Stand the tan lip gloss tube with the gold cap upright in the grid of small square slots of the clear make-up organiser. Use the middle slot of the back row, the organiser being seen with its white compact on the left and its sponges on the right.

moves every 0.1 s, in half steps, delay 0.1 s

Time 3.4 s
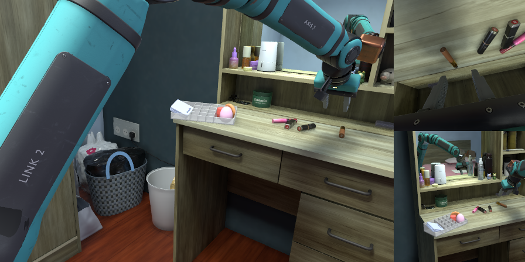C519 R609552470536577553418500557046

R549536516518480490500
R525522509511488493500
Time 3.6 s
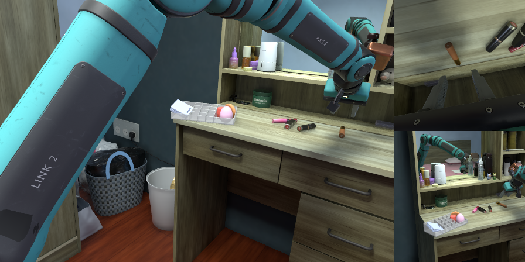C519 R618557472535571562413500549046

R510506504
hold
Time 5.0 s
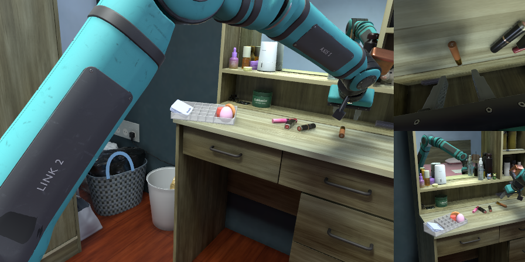C519 R620559473534568565411500546046

R518562532
R519564533
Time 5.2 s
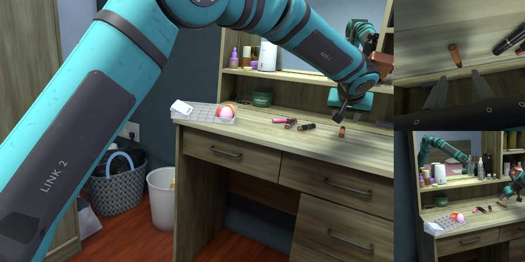C519 R620561474534568565411500546046

R515556528
R511546521
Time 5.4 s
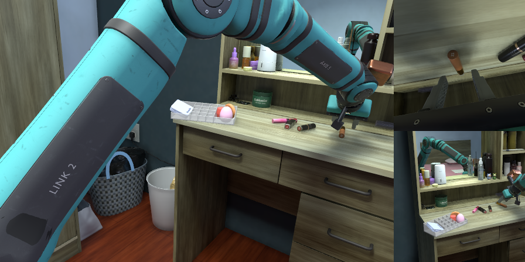C519 R623568478534568565411500546046

R505530510
R502514504
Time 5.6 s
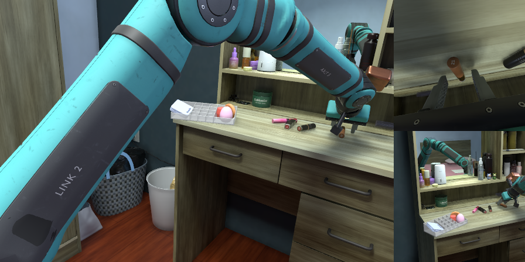C519 R624572480534568565411500546046

hold
hold
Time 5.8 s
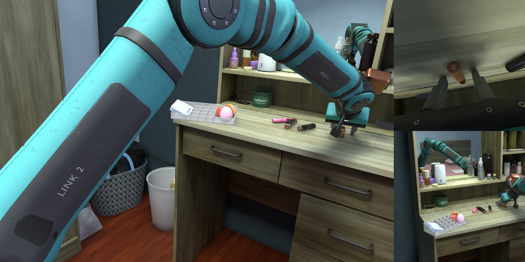C519 R624573480534568565411500546046

hold
hold
R498496499500500500460
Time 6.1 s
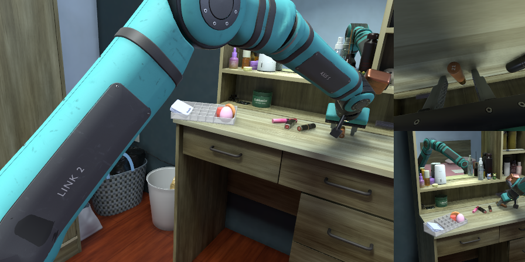C519 R624574480534568565411500546046

R498496499500500500460
R498496499500500500464
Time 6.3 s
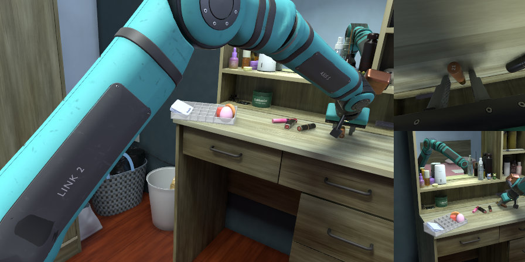C519 R624574480534568565411500546025

hold
hold
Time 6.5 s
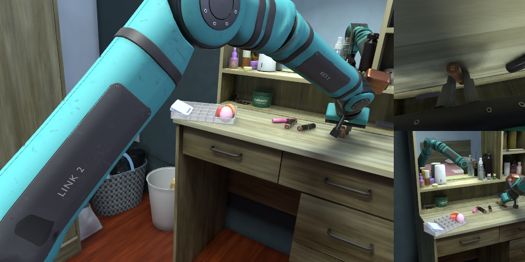C519 R624574480534568565411500546015

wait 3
R489468495501496498500
R474444493501490498500
R441438489500478500500
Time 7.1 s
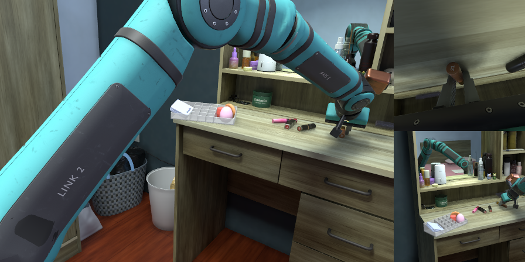C519 R624573480534568565411500546015

R410452486500466500500
R387476484500456500500
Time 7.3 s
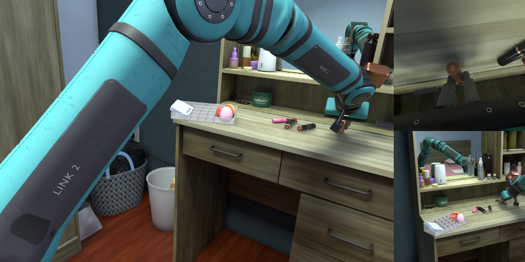C519 R620568480531568567409500542015

R377486482502452501500
R372494479502450501500
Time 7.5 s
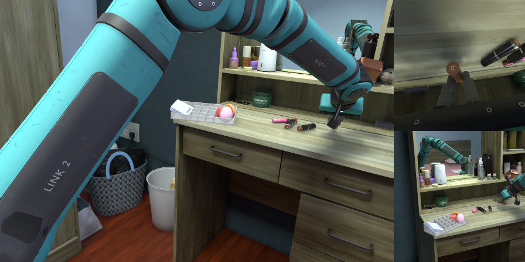C519 R614566479526568569406501535015

R370494478502448501500
R368496477500448500500
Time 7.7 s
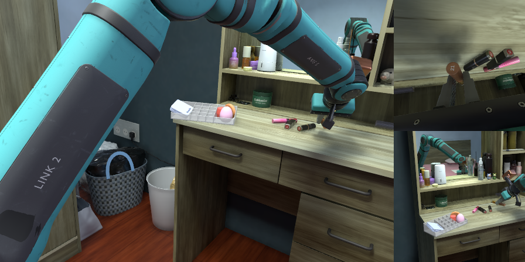C519 R605565478517568572403501522015

R368496477499448502500
R373498477499450502500
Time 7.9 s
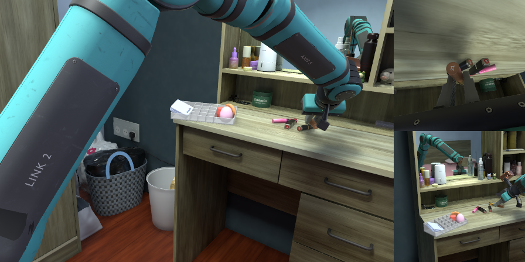C519 R594565476507567574400501509015

R380502477499452502500
R397516481501460503500
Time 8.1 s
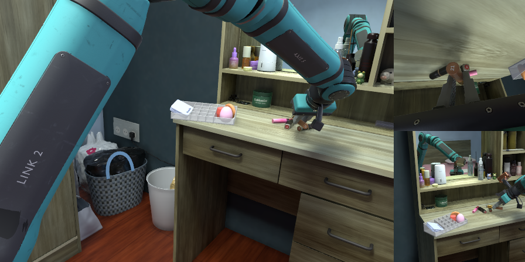C519 R584565475497568574400501495015

R416532483501466503500
R445542490
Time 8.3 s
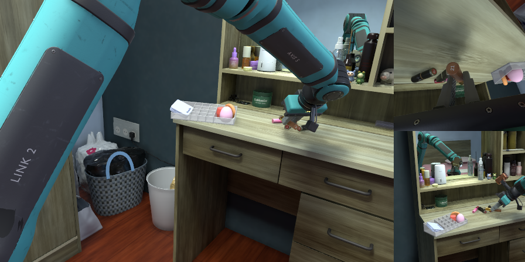C519 R573566473485568572402501479015

R469544493500488500500
R486530496
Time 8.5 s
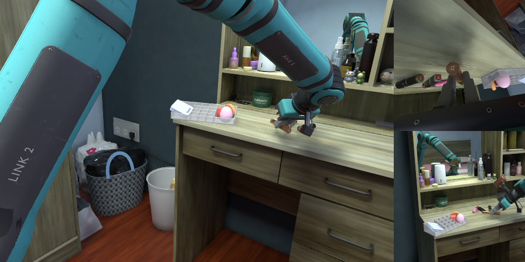C519 R567569472480567571404500472015

R495516497
hold
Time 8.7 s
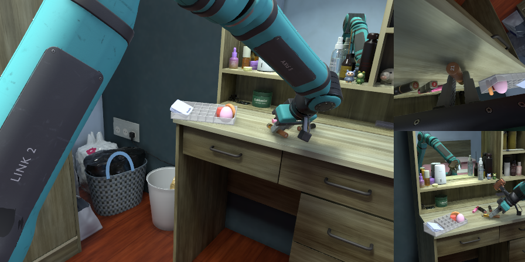C519 R566573472478568571405500470015

hold
hold
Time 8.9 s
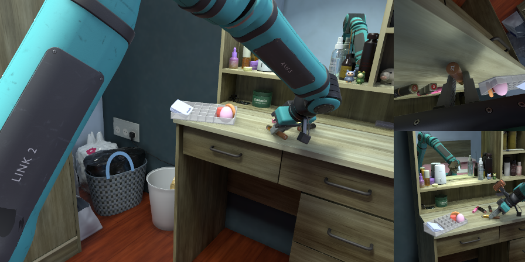C519 R566574472478568570405500470015

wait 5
R501498498500500500517
hold
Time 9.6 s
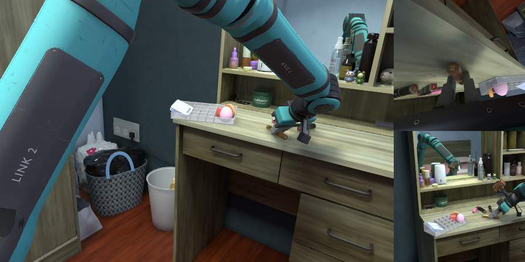C519 R566574472478568570405500470015

hold
hold
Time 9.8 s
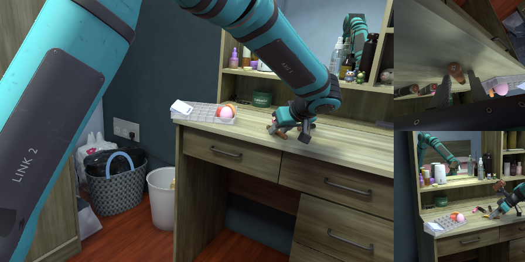C519 R566574472478568570405500470033

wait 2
R497498501489500495500
R497496501475500491500
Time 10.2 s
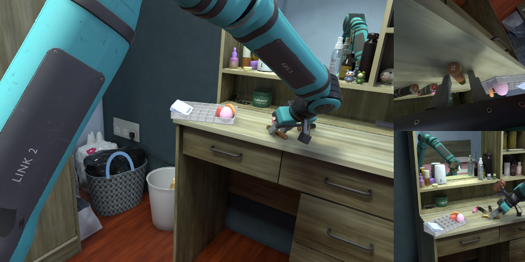C519 R566574472478568570405500470033

R496494502462500486500
R496492502456500484500
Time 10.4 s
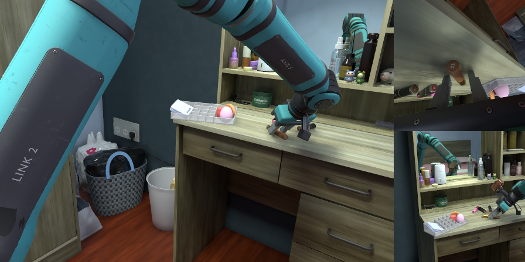C519 R566574472480573565405500470032

R498492503451500484500
R499492502451500484500
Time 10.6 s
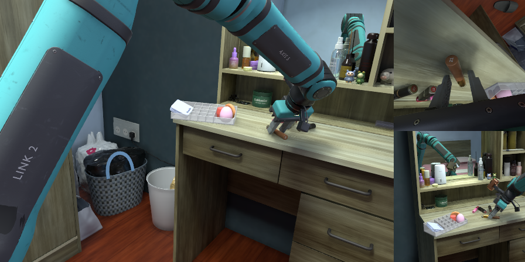C519 R565573472483582555405500470032

R499492502449500483500
R499492502449500483500
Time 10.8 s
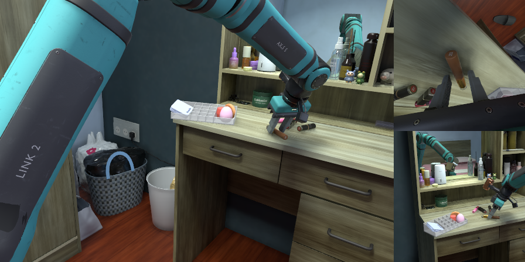C519 R566573473486589543405500470032

R498492503449500483500
R498494503449500483500
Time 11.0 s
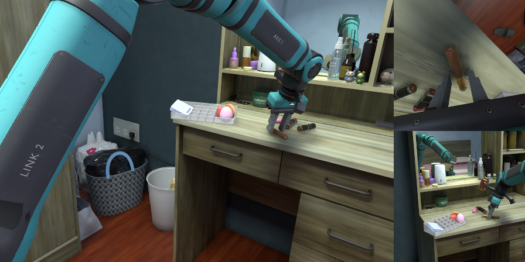C519 R565573473490595530405500469032

R498496503449500483500
R496494502449500483500
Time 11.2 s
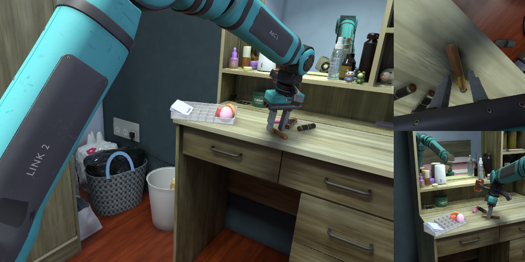C519 R565573473493598520405500469032

R496496502449500483500
R496496502449500483500
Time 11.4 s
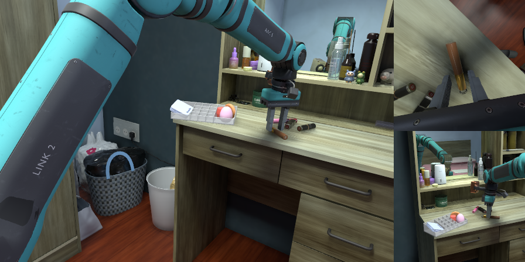C519 R565573474498600506405500469032

R498498503451500481500
R498498503451500484500
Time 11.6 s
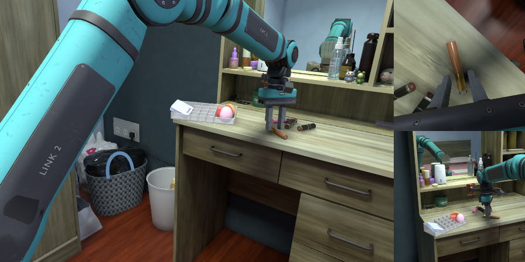C519 R565573474503599489405500469032

R498498503451500484500
R496498502449500483500
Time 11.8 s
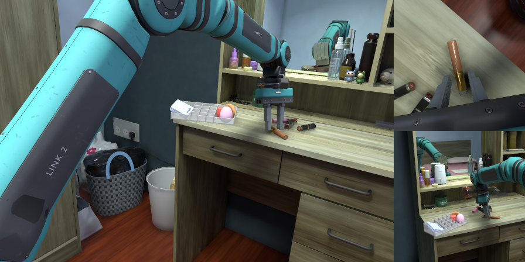C519 R565573474507597479405500469032

R496500502449500483500
R496500502451500484500
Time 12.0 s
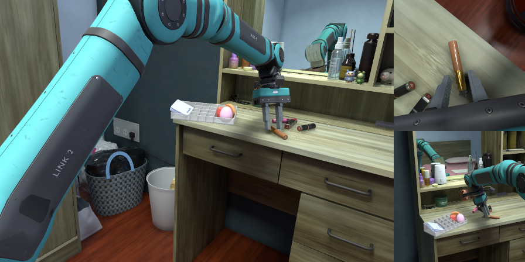C519 R565573475512592462405500470032

R498500503457500485500
R499500502464500487500
